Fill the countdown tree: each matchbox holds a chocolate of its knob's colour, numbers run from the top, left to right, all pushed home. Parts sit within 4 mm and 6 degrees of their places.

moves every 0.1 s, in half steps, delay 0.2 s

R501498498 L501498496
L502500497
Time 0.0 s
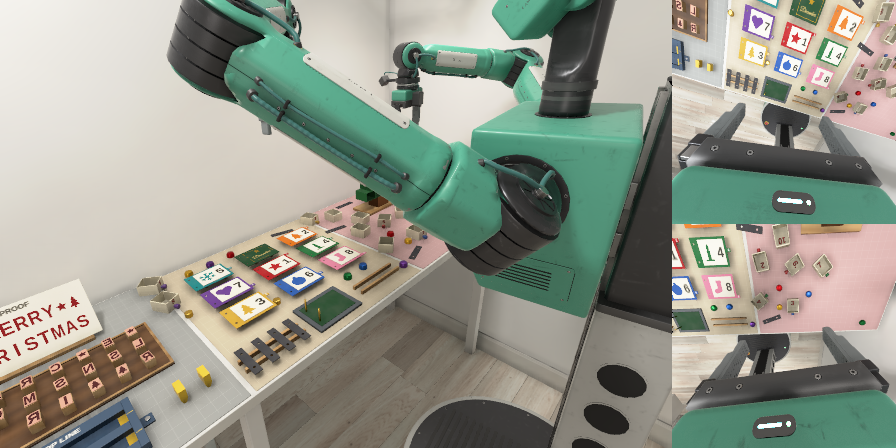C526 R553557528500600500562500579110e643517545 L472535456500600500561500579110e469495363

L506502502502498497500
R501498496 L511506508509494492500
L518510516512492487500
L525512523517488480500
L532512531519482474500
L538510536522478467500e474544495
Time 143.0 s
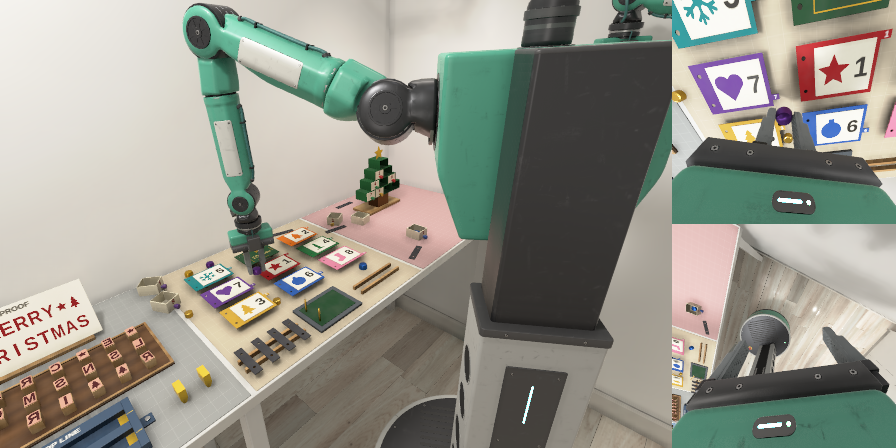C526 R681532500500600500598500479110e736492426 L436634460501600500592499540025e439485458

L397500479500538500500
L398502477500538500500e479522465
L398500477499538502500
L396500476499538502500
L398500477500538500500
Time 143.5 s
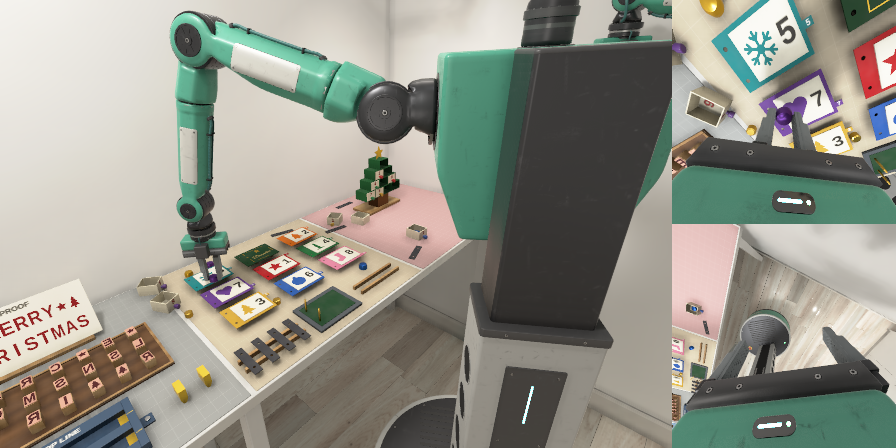C526 R681532500500600500598500479110e736492426 L407635454501600500600499504025e435490451

L401500479500538500500
L417498481502530501500
L443498486500520503500
L470498493500512503500
L491498496
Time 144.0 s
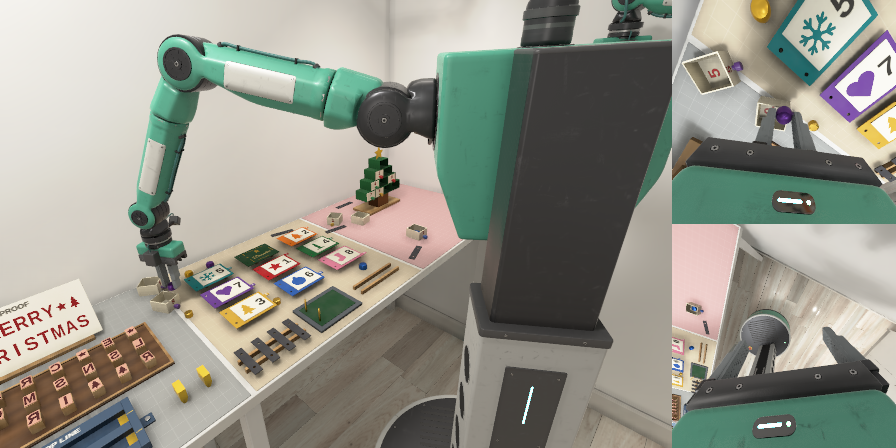C526 R681532500500600500598500479110e736492426 L381635449501600500596499471025e429499443

hold
hold
hold
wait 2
L501496498
hold
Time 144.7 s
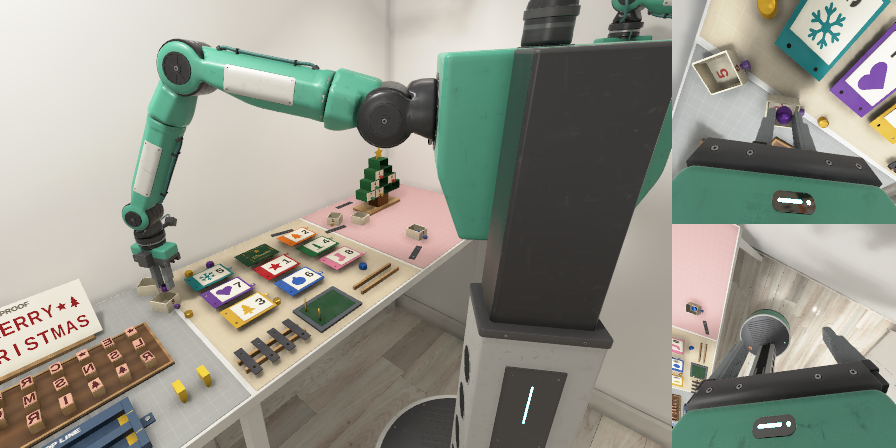C526 R681532500500600500598500479110e736492426 L379635449500600500595500468025e429501443

hold
L501498496
L498502486500498500500
L494508478501496498500
L496516482501496498500
L499524492500498500500
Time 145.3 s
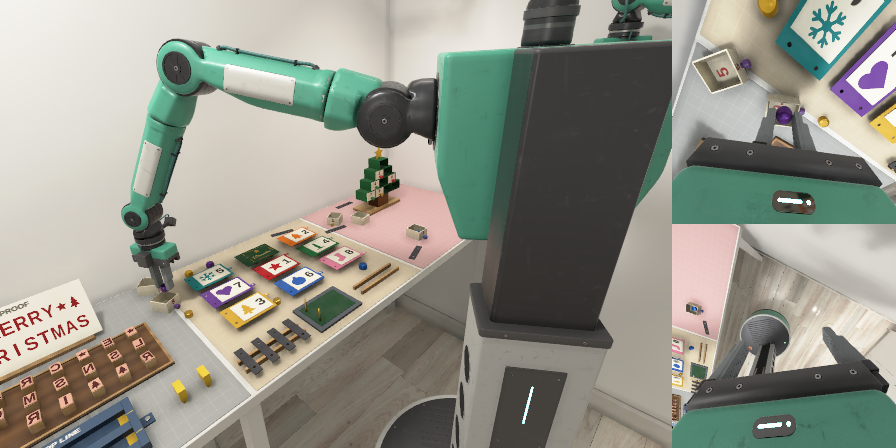C526 R681532500500600500598500479110e736492426 L379635448500600500595500469025e429502442

L501536498
L500542500
L501536498
L502520497500500500504
L502506497
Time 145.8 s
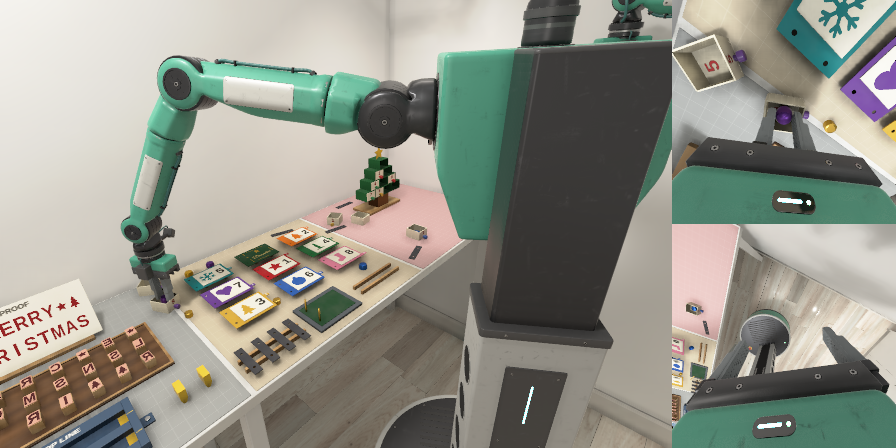C526 R681532500500600500598500479110e736492426 L378644446501600500595499470025e427510443

L502500497
hold
hold
L501482498
L501464498
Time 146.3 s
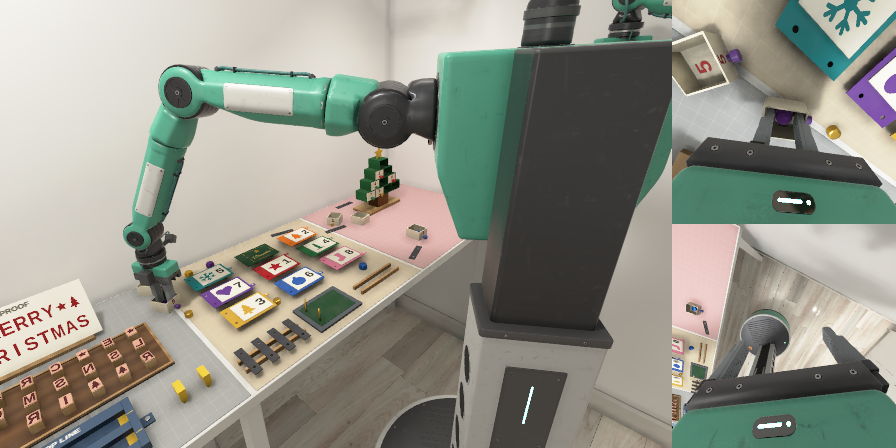C526 R681532500500600500598500479110e736492426 L378647446501600500596499470029e427512443

L502440497
L507430498
L510448497504490501500
L511476495507480500537
L510494497510474497500
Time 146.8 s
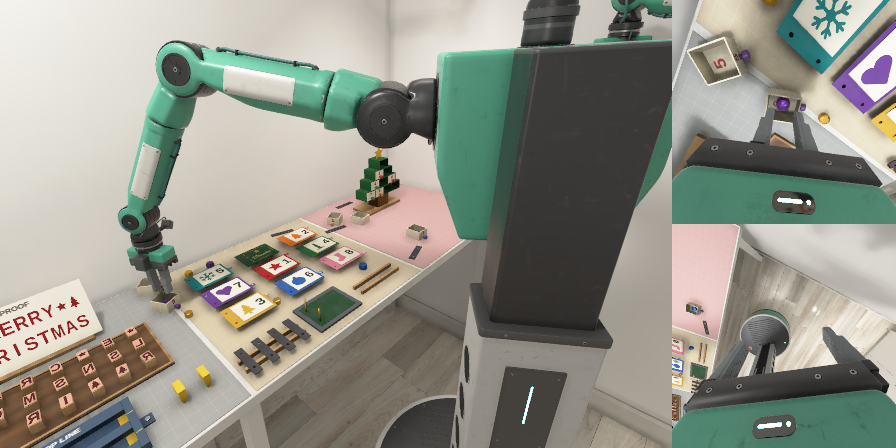C526 R681532500500600500598500479110e736492426 L379634446500600501596500473029e429500442

L508498499511468498500
L508500499511466498500e498496479
L508498496513466499500
L507498498512466501500
L507500498512466501500
